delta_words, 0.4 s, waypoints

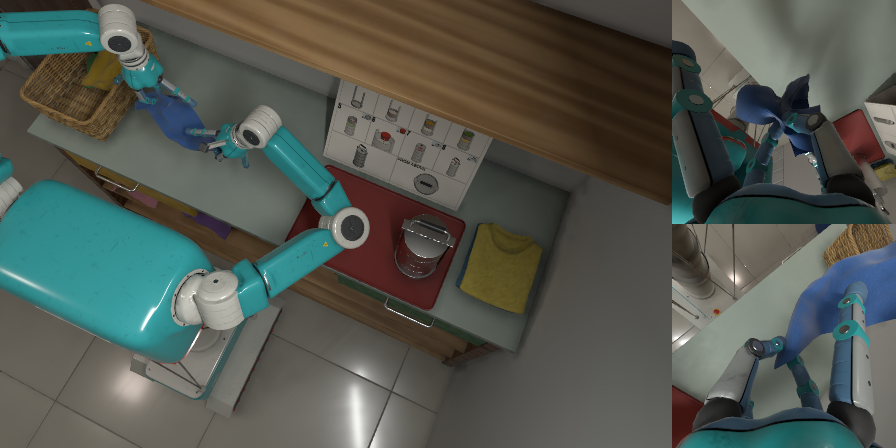R -291 1086 593, -60 78 18, 30 1 95, 0, tips 0 -5 123, 81 0 120, 0 3 123, -81 0 120. L -419 985 677, 0 100 0, 32 0 95, 0, tips 0 6 122, 96 0 108, 0 -8 122, -96 0 109. Base. Camera 1330, 0 94 34, 100 0 0

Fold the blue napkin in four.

R right 8 up 22 near 11 tipnear 3 cw 3 tipright 7 open 1t500527478i504500497m500465465r496500497 L left 2 down 9 away 2 tipaway 0 close 1t500496498i500500500m500506497r500500500 B500500500
